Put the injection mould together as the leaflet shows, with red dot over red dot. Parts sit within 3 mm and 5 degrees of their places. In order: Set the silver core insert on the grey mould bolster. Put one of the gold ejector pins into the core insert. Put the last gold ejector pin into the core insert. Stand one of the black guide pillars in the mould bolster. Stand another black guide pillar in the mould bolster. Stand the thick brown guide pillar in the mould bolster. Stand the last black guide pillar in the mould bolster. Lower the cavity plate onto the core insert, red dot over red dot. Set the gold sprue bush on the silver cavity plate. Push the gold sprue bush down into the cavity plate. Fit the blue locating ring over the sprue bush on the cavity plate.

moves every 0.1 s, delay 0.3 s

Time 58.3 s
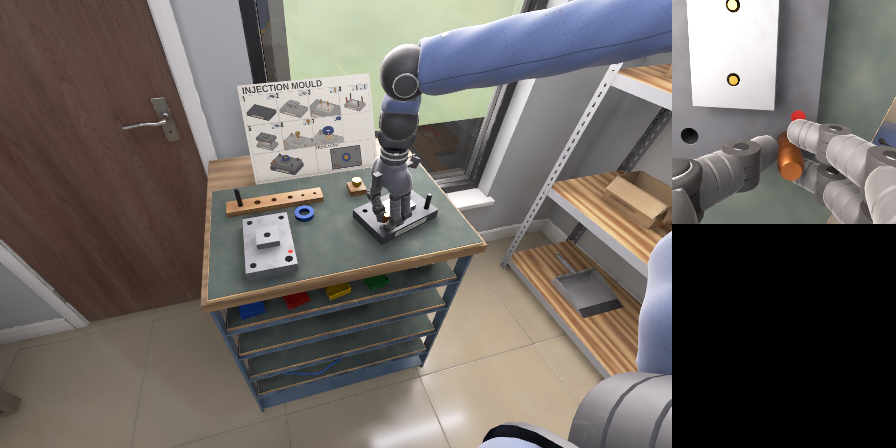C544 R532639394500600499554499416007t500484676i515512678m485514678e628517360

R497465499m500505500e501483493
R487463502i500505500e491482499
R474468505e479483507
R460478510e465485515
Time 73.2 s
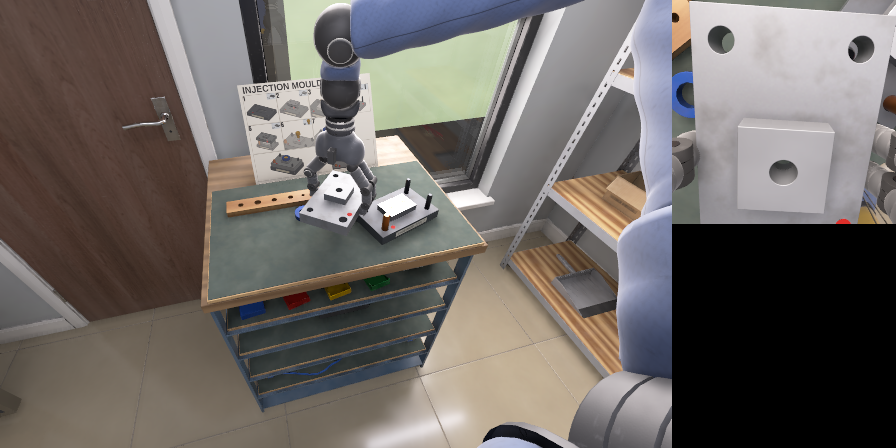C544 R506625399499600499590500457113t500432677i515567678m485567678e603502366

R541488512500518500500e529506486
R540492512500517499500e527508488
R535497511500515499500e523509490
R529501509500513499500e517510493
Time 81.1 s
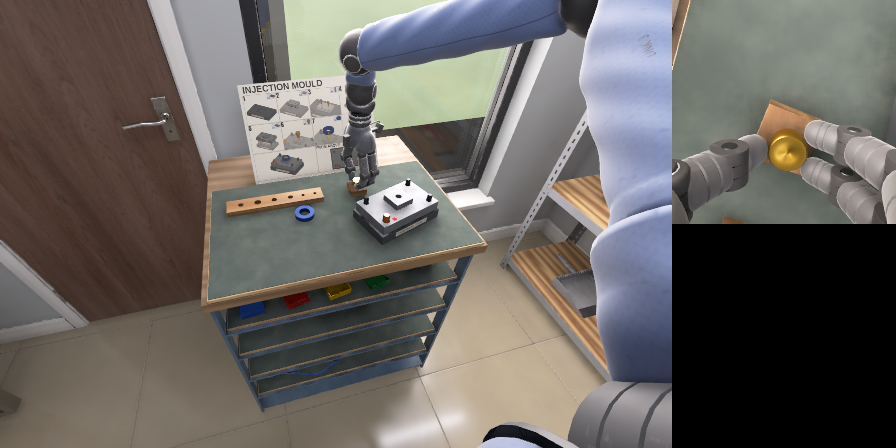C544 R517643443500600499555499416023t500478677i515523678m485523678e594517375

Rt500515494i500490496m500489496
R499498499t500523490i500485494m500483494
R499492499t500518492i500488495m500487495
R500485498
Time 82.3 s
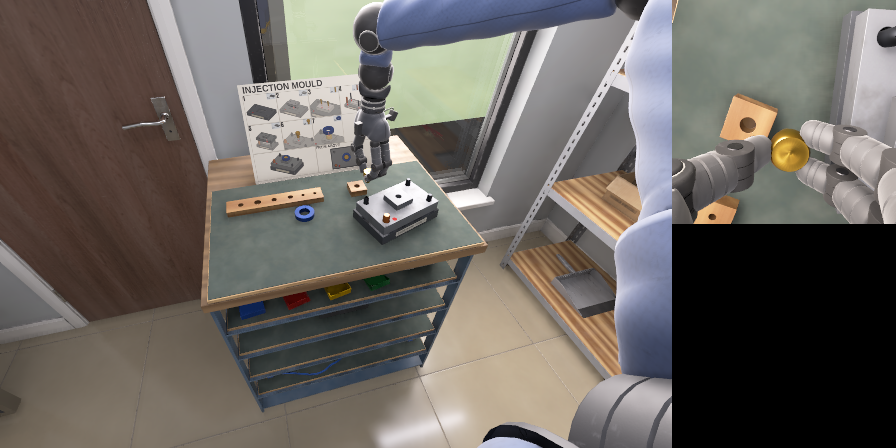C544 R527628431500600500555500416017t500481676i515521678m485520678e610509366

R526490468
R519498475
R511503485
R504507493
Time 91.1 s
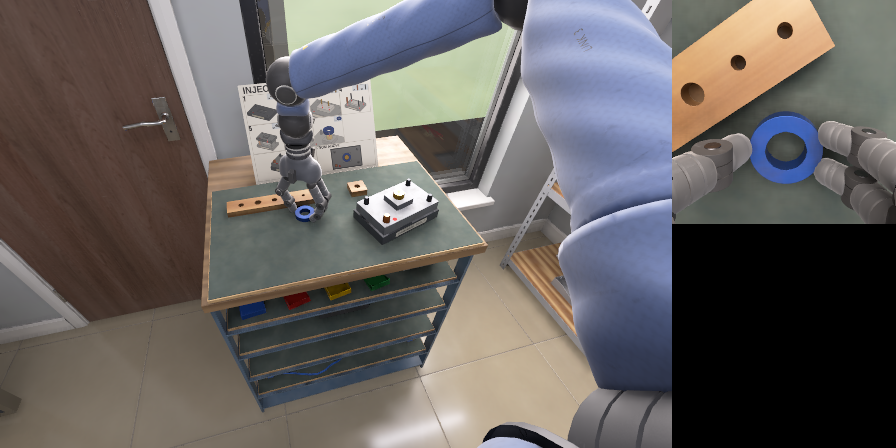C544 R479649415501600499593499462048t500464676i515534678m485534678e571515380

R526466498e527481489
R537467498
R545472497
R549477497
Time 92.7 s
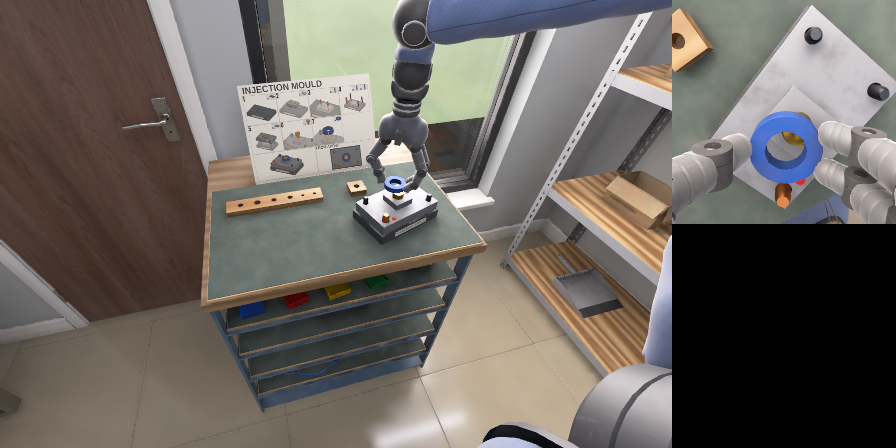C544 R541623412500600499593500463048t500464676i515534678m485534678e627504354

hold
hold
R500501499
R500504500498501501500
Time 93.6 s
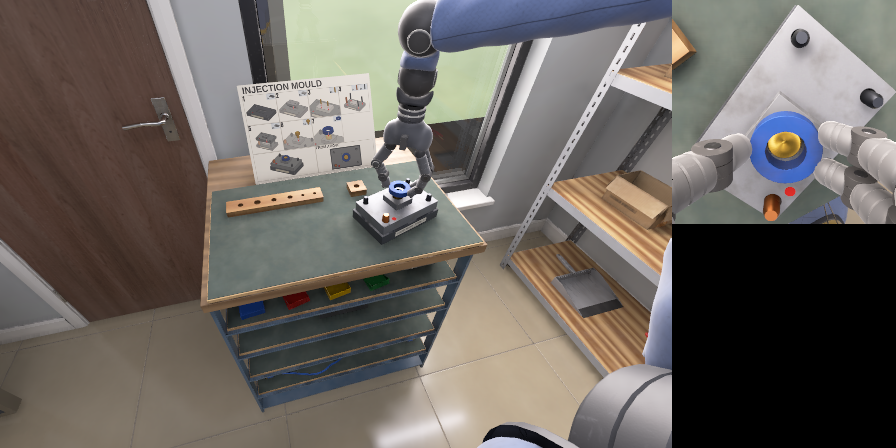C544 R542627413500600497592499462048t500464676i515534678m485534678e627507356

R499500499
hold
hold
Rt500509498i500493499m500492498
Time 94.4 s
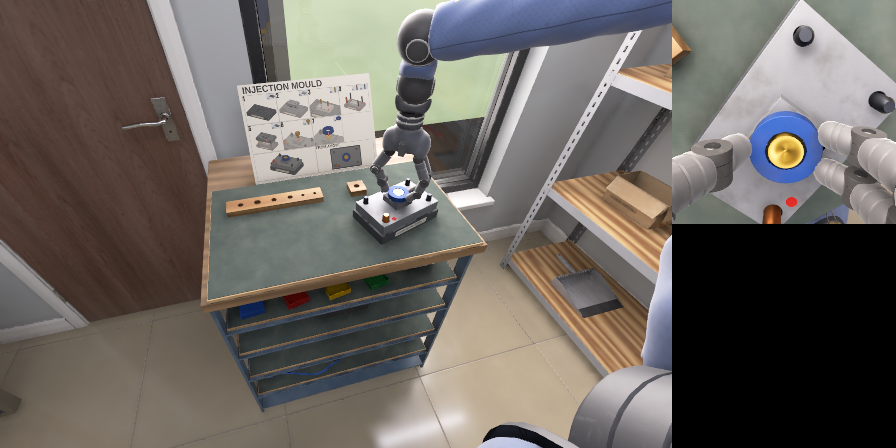C544 R542630413500600497592499462048t500464677i515535678m485535678e627508356

R499484499t500496500i500504500m500504500
R499471500t500492500i500509500m500509500e500488495
R500460502e499482492
R503454507501500499500t500495500
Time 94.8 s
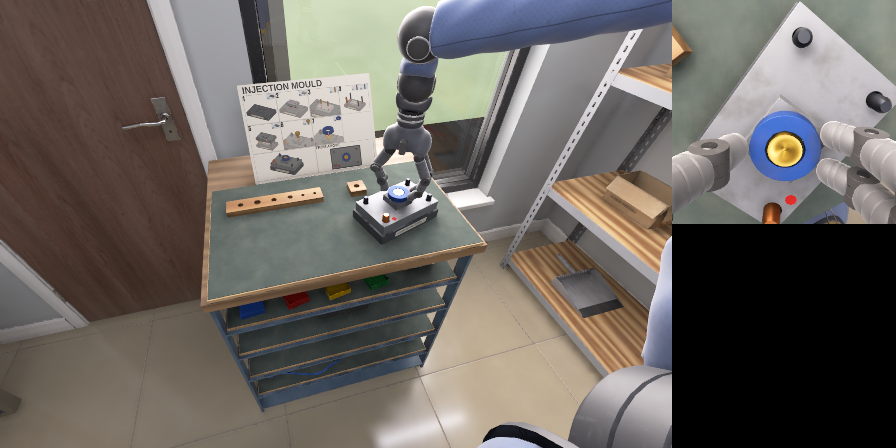C544 R543627413500600497592499462055t500460677i515538678m485538678e628507355

R505454512501500499500
R506460516
R506468516501500499500
R504478512
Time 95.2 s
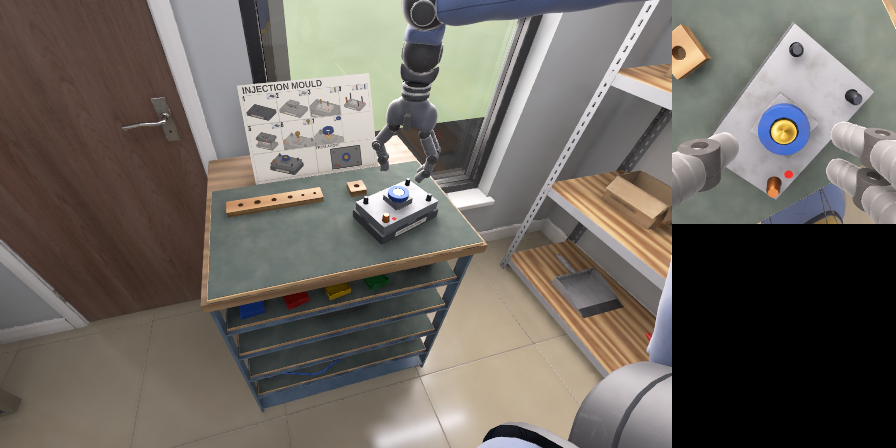C544 R544610416500600498592500462069t500454677i515545678m485545678e627499352

R502486507
R501493502501500500500e498496500
R500496500e499498500
hold
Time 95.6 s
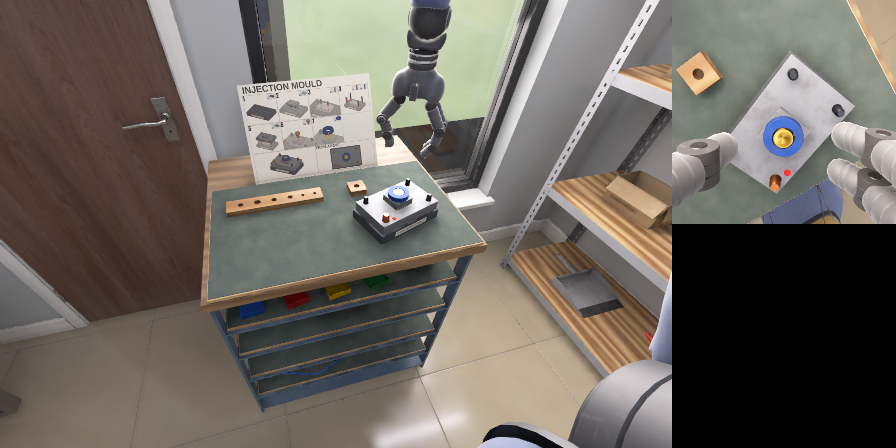C544 R546600422500600499592499462069t500454677i515545678m485545678e626495351

hold
hold
hold
hold
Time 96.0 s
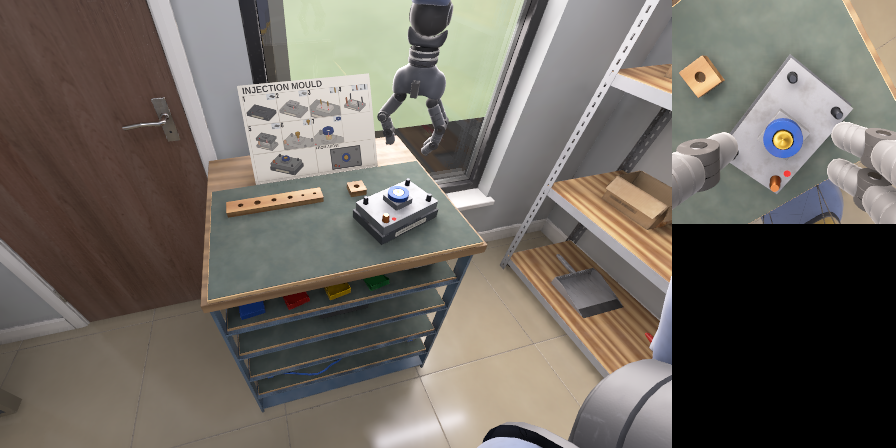C544 R546600422500600500592500462069t500454677i515545678m485545678e626494350

hold
hold
hold
hold
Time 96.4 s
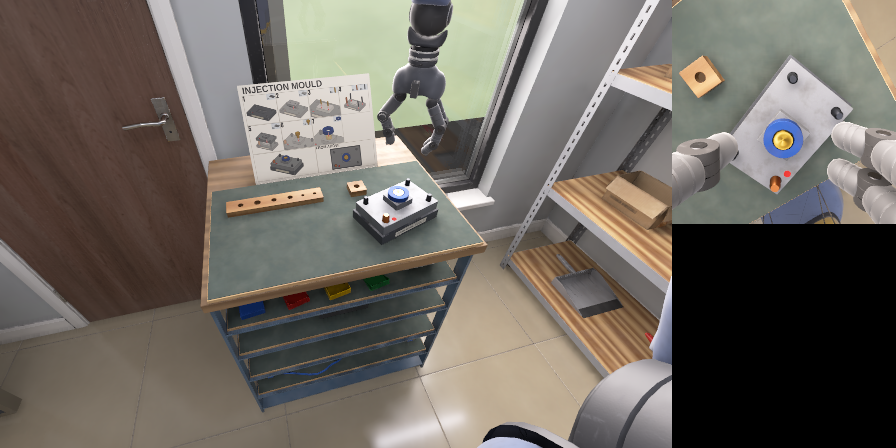C544 R546600422500600500592500462069t500454677i515545678m485545678e626494350

hold
hold
hold
hold
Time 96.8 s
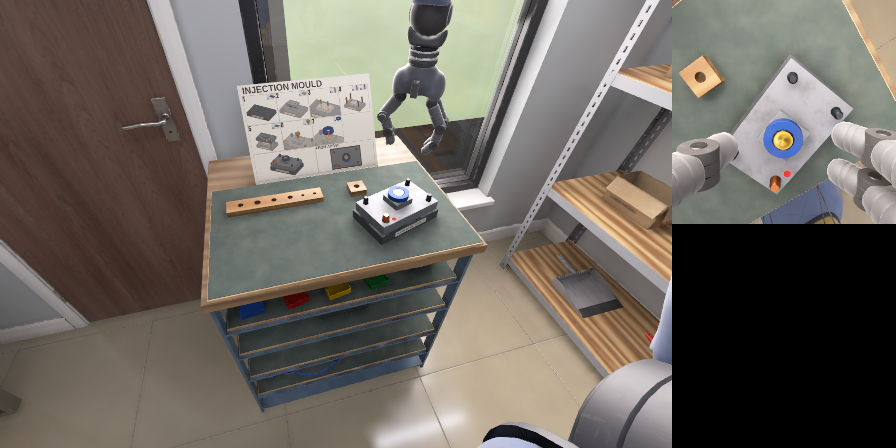C544 R546600422500600500592500462069t500454677i515545678m485545678e626494350

done
